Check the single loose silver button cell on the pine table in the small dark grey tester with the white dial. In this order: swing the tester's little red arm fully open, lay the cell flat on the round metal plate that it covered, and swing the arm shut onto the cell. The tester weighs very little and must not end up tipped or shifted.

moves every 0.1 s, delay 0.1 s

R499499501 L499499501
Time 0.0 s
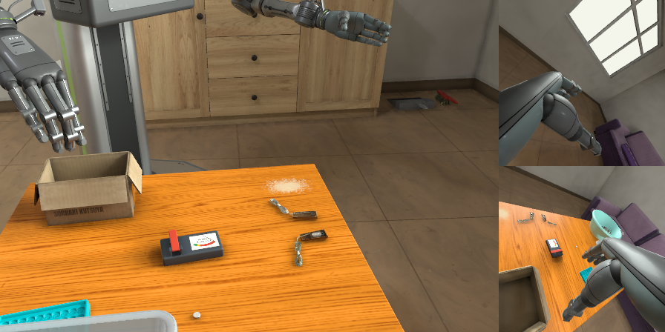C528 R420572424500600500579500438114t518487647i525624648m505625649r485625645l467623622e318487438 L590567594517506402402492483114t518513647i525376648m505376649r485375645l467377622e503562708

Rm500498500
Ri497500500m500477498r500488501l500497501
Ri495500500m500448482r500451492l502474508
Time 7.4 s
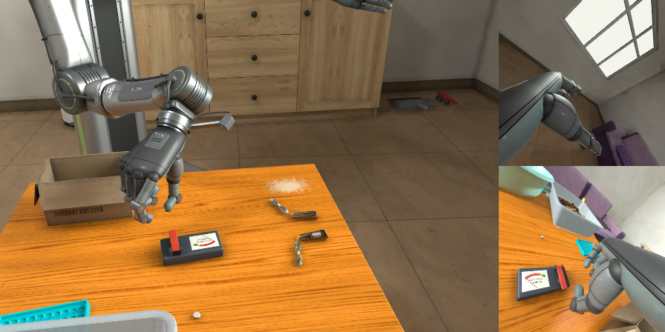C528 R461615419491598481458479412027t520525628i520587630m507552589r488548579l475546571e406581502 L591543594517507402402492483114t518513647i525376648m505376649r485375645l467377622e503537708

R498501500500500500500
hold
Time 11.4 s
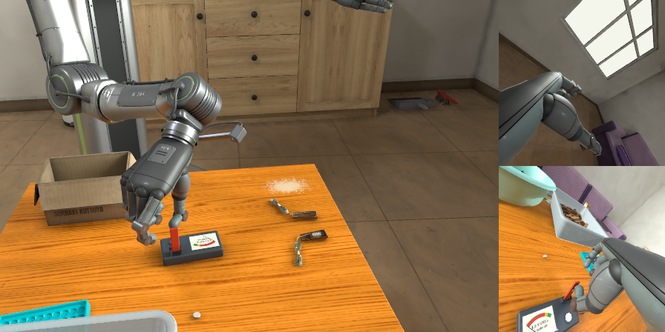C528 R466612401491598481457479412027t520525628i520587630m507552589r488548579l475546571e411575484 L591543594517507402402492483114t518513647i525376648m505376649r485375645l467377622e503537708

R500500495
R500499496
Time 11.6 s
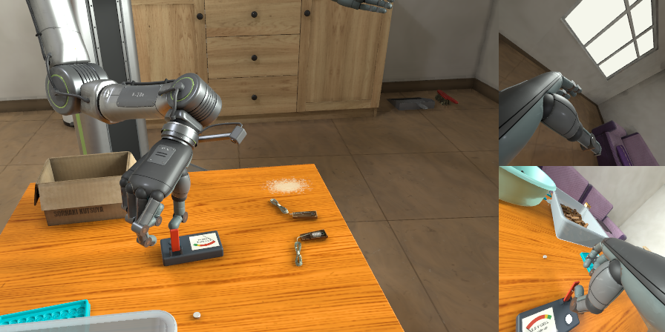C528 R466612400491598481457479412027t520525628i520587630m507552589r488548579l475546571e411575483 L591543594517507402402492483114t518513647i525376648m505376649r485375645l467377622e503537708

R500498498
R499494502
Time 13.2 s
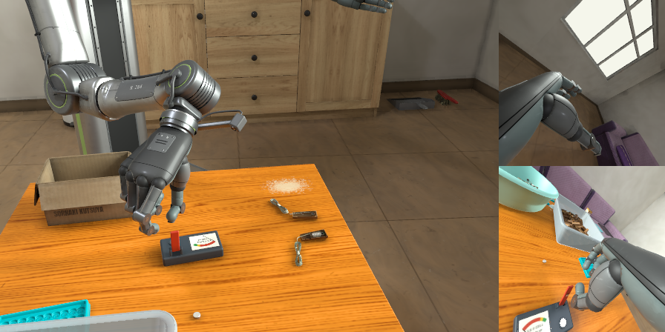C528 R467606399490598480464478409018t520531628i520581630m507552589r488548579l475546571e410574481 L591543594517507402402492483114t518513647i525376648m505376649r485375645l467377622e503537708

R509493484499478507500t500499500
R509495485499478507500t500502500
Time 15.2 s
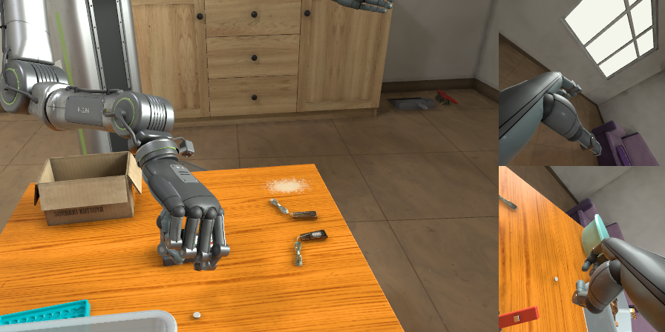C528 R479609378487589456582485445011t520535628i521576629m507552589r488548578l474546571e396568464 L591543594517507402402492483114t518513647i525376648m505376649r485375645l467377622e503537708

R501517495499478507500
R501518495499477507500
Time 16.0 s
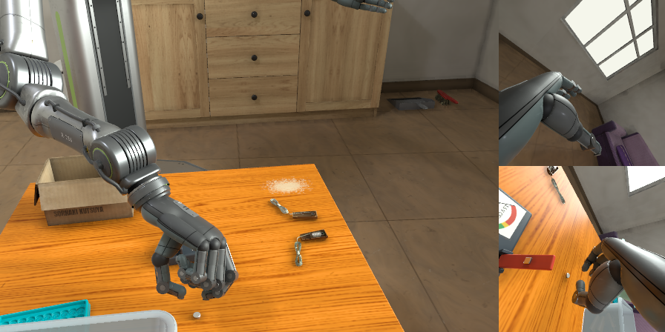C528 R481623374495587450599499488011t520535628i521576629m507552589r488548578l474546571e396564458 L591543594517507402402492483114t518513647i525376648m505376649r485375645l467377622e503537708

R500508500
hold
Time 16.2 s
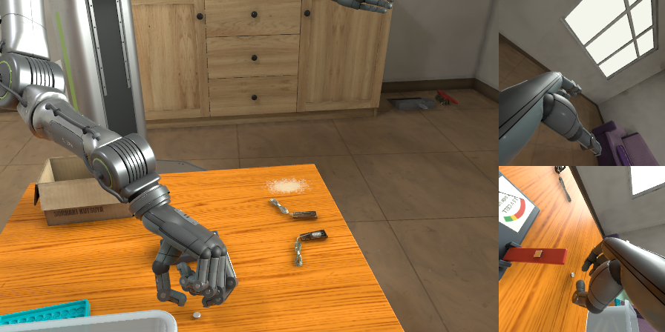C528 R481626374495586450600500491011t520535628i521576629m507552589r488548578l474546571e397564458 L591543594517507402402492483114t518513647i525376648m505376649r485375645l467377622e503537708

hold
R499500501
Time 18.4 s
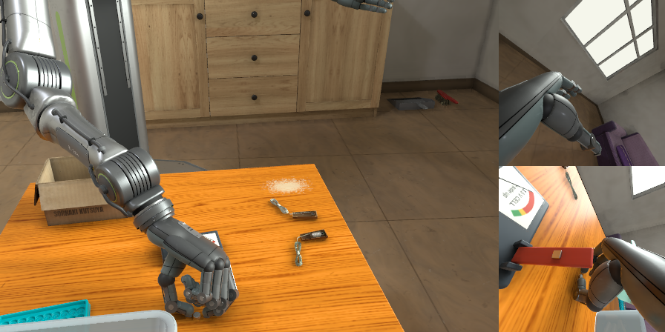C528 R482631374496586450600500491003t520540628i522570629m507552589r488548578l474546571e400564458 L591543594517507402402492483114t518513647i525376648m505376649r485375645l467377622e503537708

Rt500503500i500495500
Rt500504500
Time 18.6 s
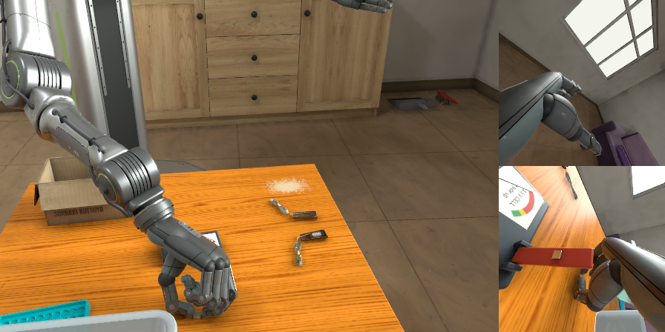C528 R482631374495586450600500491001t520542628i522568629m507552589r488548578l474546571e400564459 L591543594517507402402492483114t518513647i525376648m505376649r485375645l467377622e503537708

Rt500504500i500496501
Rt501500500i500499500
R497503500t501502498i501498498m500500498r500500499l501500499
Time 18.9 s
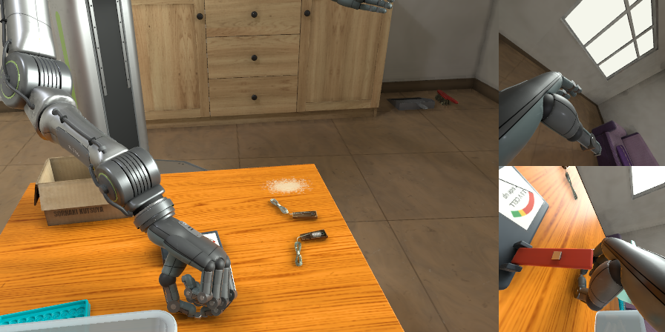C528 R482631374495586450600500491000t520543628i522567630m507552589r488548578l474546571e400564459 L591543594517507402402492483114t518513647i525376648m505376649r485375645l467377622e503537708

Rt501503498i501497498m500500496r500500496l501501497
hold
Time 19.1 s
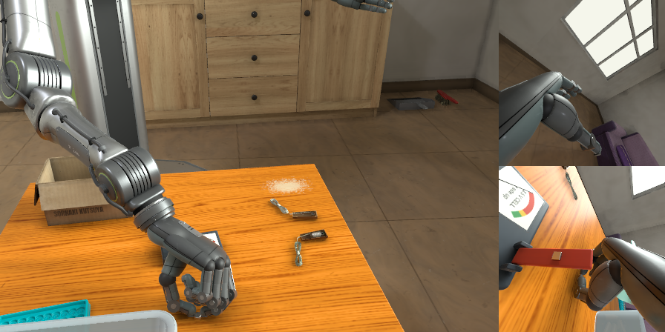C528 R482631374495586450600500491000t520543628i522567629m507552588r488548578l475546570e400564459 L591543594517507402402492483114t518513647i525376648m505376649r485375645l467377622e503537708

Rt500504499i500496499m500500496r500500496l501500497
Rt500504498m500500496r500500497l500501497
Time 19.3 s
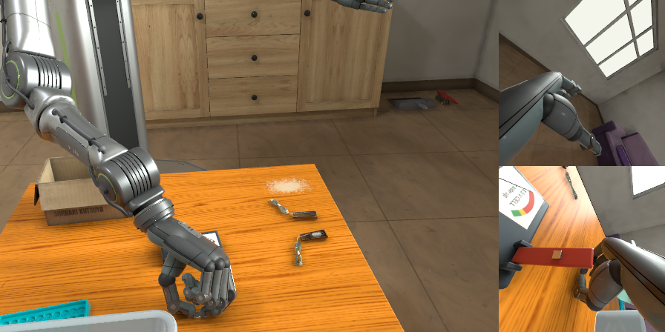C528 R482631374495586450600500491000t521543628i522567629m507552585r488548575l475547568e400564458 L591543594517507402402492483114t518513647i525376648m505376649r485375645l467377622e503537708

Rm500500496r500500497
Rt501504498m500500496r500501497l500501497
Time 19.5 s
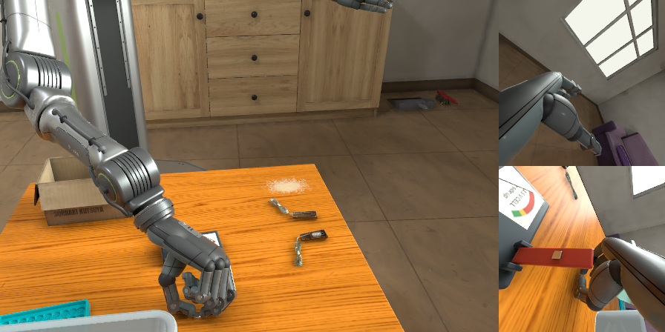C528 R482631374495586450600500491000t520543628i522567629m507552583r488548573l475547566e400564459 L591543594517507402402492483114t518513647i525376648m505376649r485375645l467377622e503537708

Rm500500496r500501497l500501497
hold
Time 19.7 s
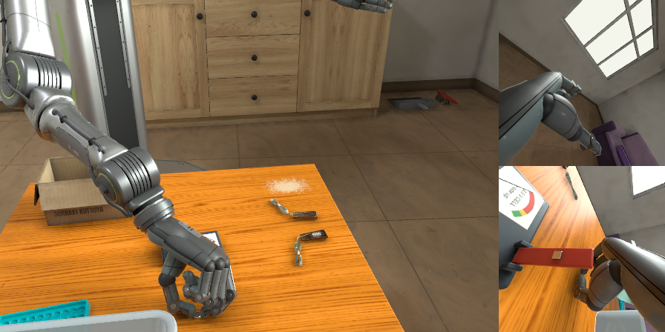C528 R482631374495586450600500491000t520543628i522567629m508552580r489548571l475548565e400564459 L591543594517507402402492483114t518513647i525376648m505376649r485375645l467377622e503537708

R497501500m500500497r500501497l500501498
R497496500
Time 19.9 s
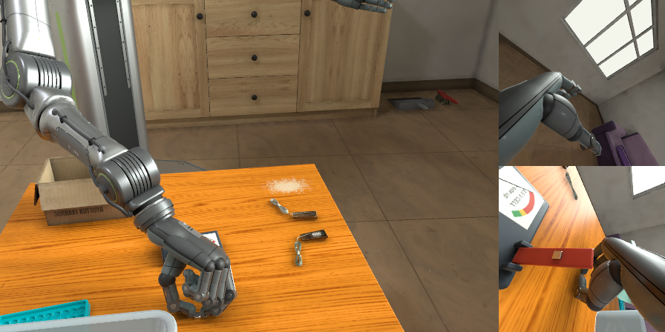C528 R482631374495586450600500491000t520543628i522567629m508552578r489549570l474549563e400564459 L591543594517507402402492483114t518513647i525376648m505376649r485375645l467377622e503537708

R497488501i501495498m500501498r499501498l500501498
R497475503500496500500
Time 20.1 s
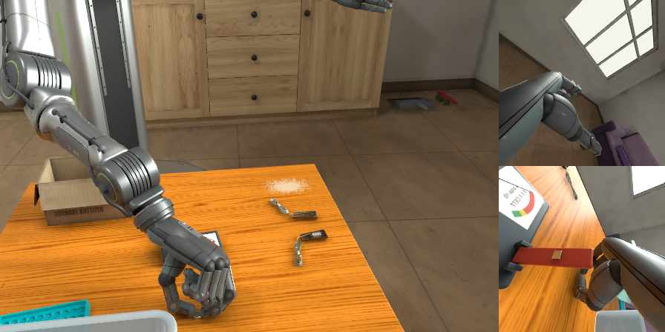C528 R482631374495586450600500491000t521543628i522567629m508552576r489549568l474549562e400564459 L591543594517507402402492483114t518513647i525376648m505376649r485375645l467377622e503537708

R496462506500491500500t500503499i500497499m500501500r499502500l501500500
R494454511500485500500m500500502r500501501l501499502
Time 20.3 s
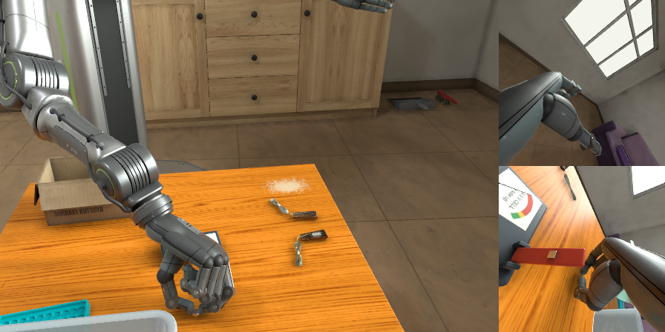C528 R481628375495586450600500491000t521543628i522567630m508553575r488550567l474550561e398564459 L591543594517507402402492483114t518513647i525376648m505376649r485375645l467377622e503537708

R493451516500480500500r500500502
R491454520501477500500i501496498
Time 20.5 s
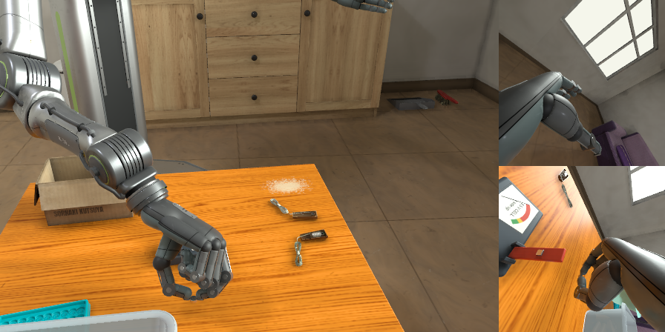C528 R481621376499586449600500498000t520543628i522566630m508553576r488550568l474550561e394564457 L591543594517507402402492483114t518513647i525376648m505376649r485375645l467377622e503537708

R489459524501476500500t501504498
R487467528501476500500m500501499r500501499l500500499
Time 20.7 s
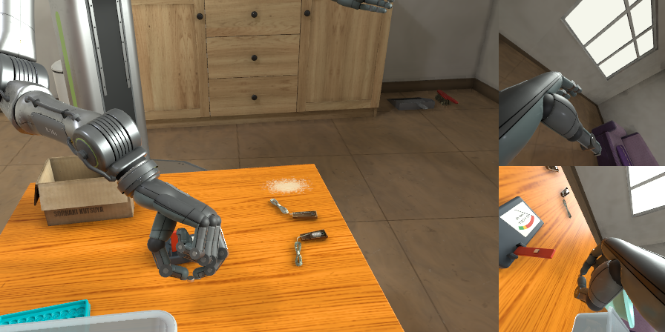C528 R480613379505586449599500510000t520543628i522566630m508553577r488550569l474549562e389563456 L591543594517507402402492483114t518513647i525376648m505376649r485375645l467377622e503537708

R486475533501476500500m500501498r500501498
R486483536501475500500t501505498i501495498
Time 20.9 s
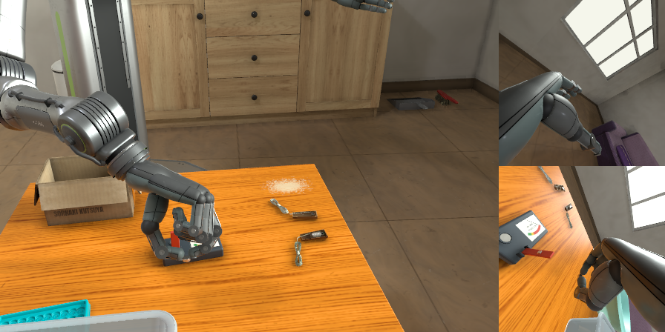C528 R478607383512586451597501524000t521543628i522566630m508553577r488550569l474549562e384562454 L591543594517507402402492483114t518513647i525376648m505376649r485375645l467377622e503537708

R485490538501475500500t500505498r500501498l500501499
R485497539501475500500
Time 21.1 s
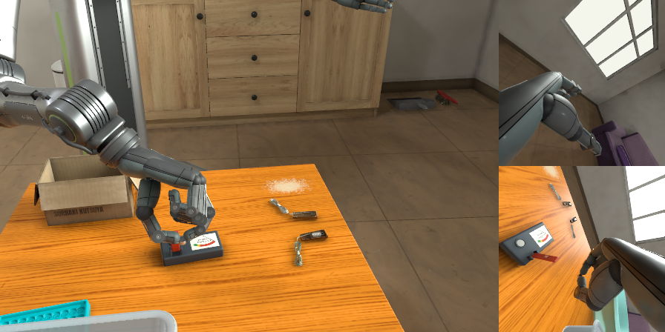C528 R477604389518586452593501537000t521543628i522566630m508554575r488551568l474549561e379561454 L591543594517507402402492483114t518513647i525376648m505376649r485375645l467377622e503537708

R484502540501476500500
R484509540501476500500
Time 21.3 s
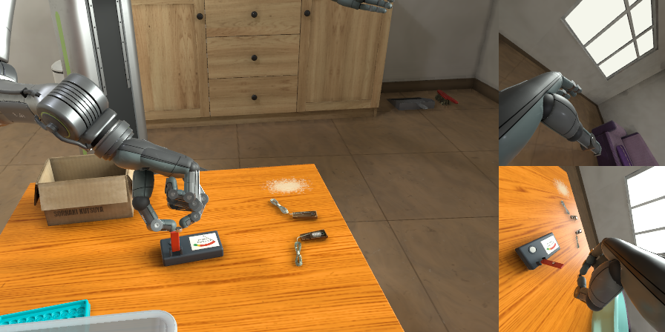C528 R475603396524586455587501549000t520543628i522566630m508554575r488551567l474550561e375561455 L591543594517507402402492483114t518513647i525376648m505376649r485375645l467377622e503537708

R485516540502476500500
R486527536501476500500
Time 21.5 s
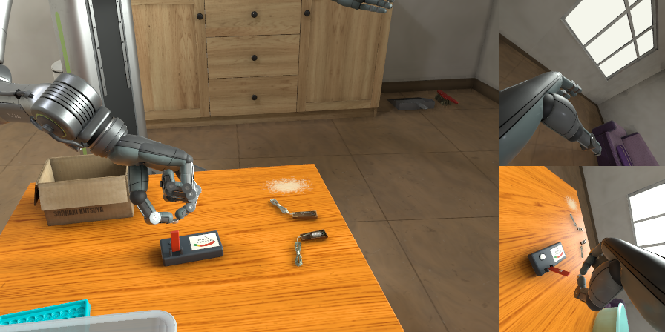C528 R472604402530586459580501560000t520543628i522566630m508554575r488551567l474550561e372562456 L591543594517507402402492483114t518513647i525376648m505376649r485375645l467377622e503537708

R488537531501477500500
R491540522501482500500
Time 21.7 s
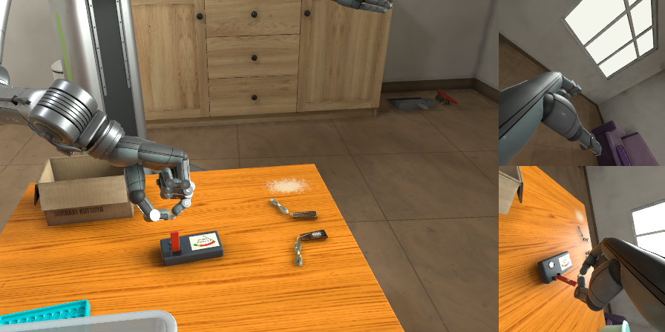C528 R470608409535586464571501570000t520543628i522566630m508554575r488551567l474550561e370563458 L590543594517507402402492483114t518513647i525376648m505376649r485375645l467377622e503537708

R494538514501488500500
R497529508
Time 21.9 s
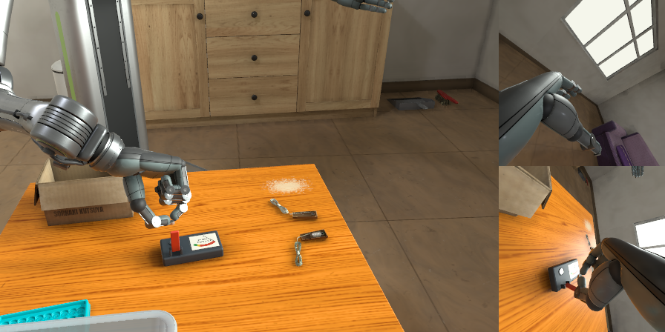C528 R469614413539586468562501578000t520543628i522566630m508554575r488551567l474550561e371565460 L591543594517507402402492483114t518513647i525376648m505376649r485375645l467377622e503537708

R498521504t501504498
R499512501t500502499i500497498m500500501r500499501l501499501
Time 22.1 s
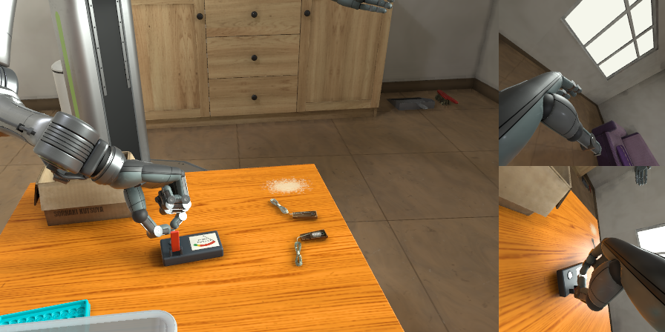C528 R469620415541586470558500581000t520543628i522566630m508554575r488551567l474550561e372566462 L591543594517507402402492483114t518513647i525376648m505376649r485375645l467377622e503537708

R499506500m500499503r500499503l501499502
Rm500499504r500499504l501499503
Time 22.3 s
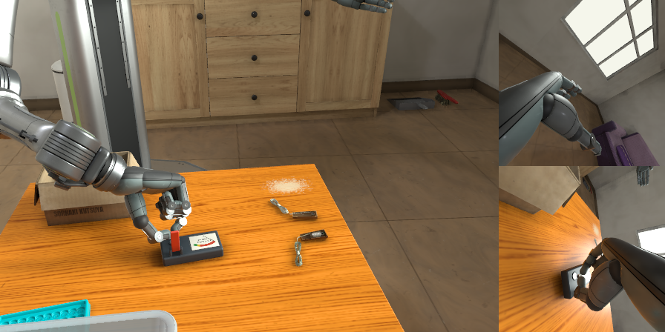C528 R468623415541586471558500582000t520543628i522566630m508554575r488551567l474550561e373567462 L591543594517507402402492483114t518513647i525376648m505376649r485375645l467377622e503537708

Rr500499503l501499503
hold
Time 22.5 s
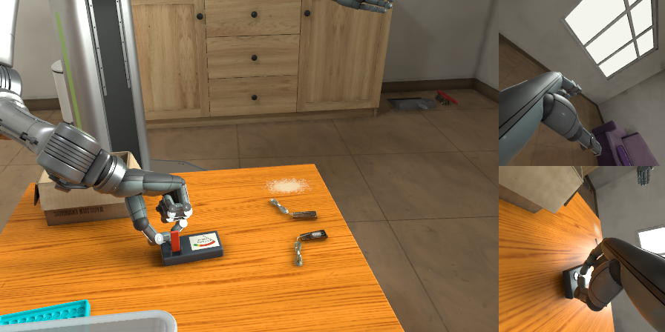C528 R468623415541586471558500582000t520543628i522566630m508552578r488550569l474549563e374567462 L591543594517507402402492483114t518513647i525376648m505376649r485375645l467377622e503537708

hold
Rt501503499m500500502r500500501l500500501
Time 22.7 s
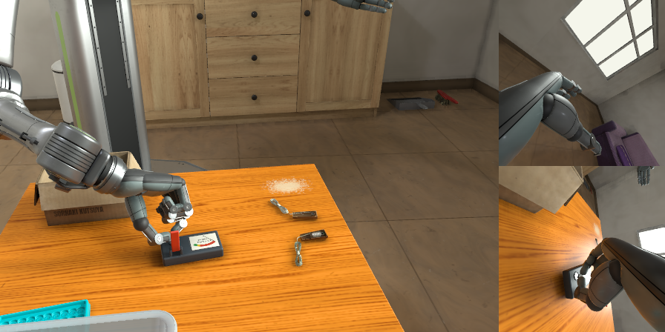C528 R468623415541586471558500581000t520543628i522566630m508552579r488549571l475548564e374567462 L591543594517507402402492483114t518513647i525376648m505376649r485375645l467377622e503537708

hold
R500500501
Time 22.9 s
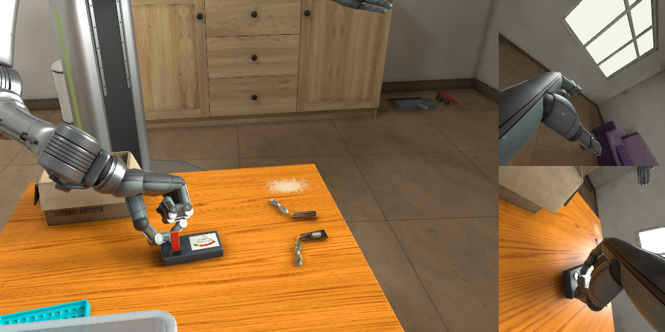C528 R468623415541586471558500581000t521543628i522566630m508552580r488549572l474548565e374567462 L591543594517507402402492483114t518513647i525376648m505376649r485375645l467377622e503537708

hold
hold
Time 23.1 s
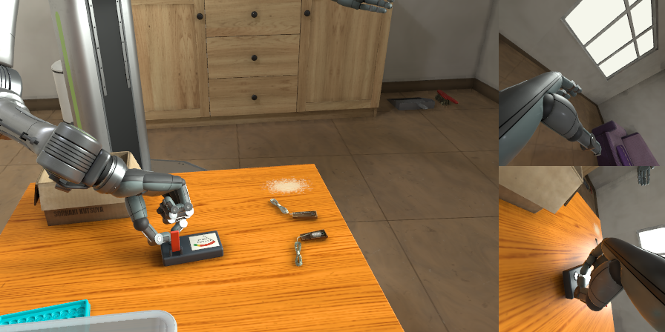C528 R469624415541586471558500581000t521543629i522566630m508552581r488550572l474548565e374567462 L591543594517507402402492483114t518513647i525376648m505376649r485375645l467377622e503537708

R500501501
R500504502
hold
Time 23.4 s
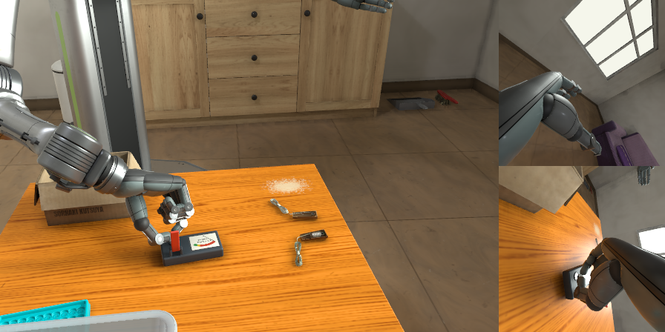C528 R469624415541586471558500581000t521543629i522566630m508552581r488550572l474548565e374567462 L591543594517507402402492483114t518513647i525376648m505376649r485375645l467377622e503537708

R500503501
hold
